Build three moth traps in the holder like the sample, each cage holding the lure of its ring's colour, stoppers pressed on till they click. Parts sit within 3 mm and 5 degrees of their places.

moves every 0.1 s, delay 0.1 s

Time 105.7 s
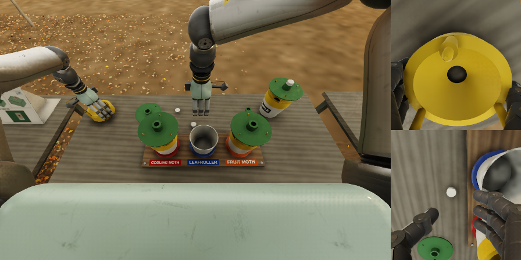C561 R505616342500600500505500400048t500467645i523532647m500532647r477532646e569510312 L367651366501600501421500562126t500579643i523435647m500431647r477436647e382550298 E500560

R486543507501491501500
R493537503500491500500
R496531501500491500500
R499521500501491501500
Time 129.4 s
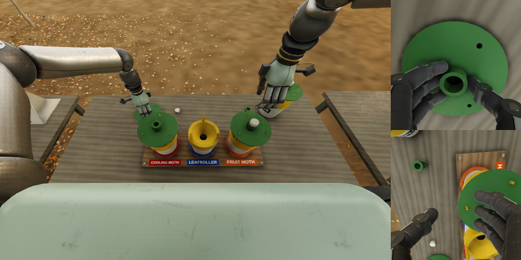C561 R564593337499600500499500400050t500466645i523533646m500534647r477533646e615505284 L431653367500600500465500594034t500523644i523481645m500472647r477480645e398545310 E500560

R517522539501516499500e488514524 L503459498500494500500
R515528536501516500500e489517524 L504453497500494500500
R513534531501516500500 L507450495500493500500
R511539525501515500500 L509449493500493500500
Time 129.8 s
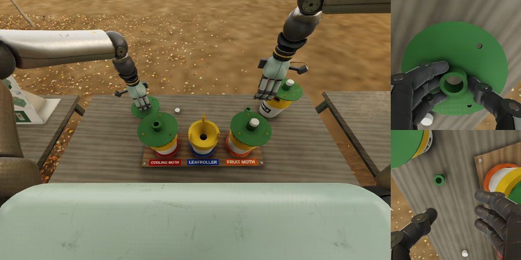C561 R571603354499600500475500403051t500465645i523534647m500534647r477534646e611510294 L433637367500600501457499590033t500523644i523481645m500472647r477481645e396537307 E500560

R508543519501516500500e497534521 L513449491499494500500e506469495
R505543513501516500500e499535518 L517451488499494500500e512462494
R503539507501516500500 L522453485500493500500e513462493
R501530503501515500500 L525458481500493500500e514465492
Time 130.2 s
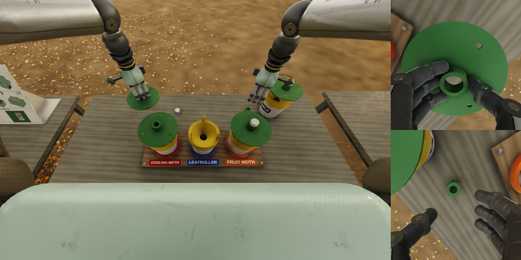C562 R575622364499600500453499412051t500465645i523534647m500534647r477534646e609523302 L438615363500600501449499586033t500523644i523481645m500472647r477481645e397523303 E500560

R500520500501513500500 L529462478499494500500e515469493
R499513499501509500500 L533467476499494500500e518471493
R500505499501505500500 L537473474500493500500e517477495
R500501499 L539479472500494500500e516484498
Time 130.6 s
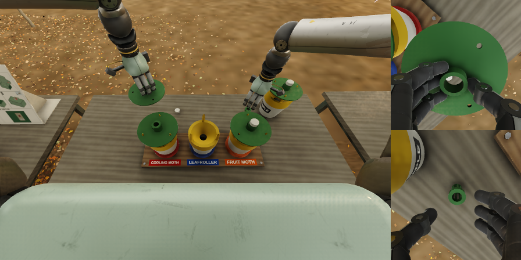C561 R575632365499600501437500423051t500465645i523534647m500534647r477534646e609530305 L451599354500600501440500580033t500523644i523481645m500472647r477481645e402509299 E500560

L541484471499494499500e520483498
L540489471499493499500e521485500
L542493469500493500500e521491504
L542496470500494500500e521496507
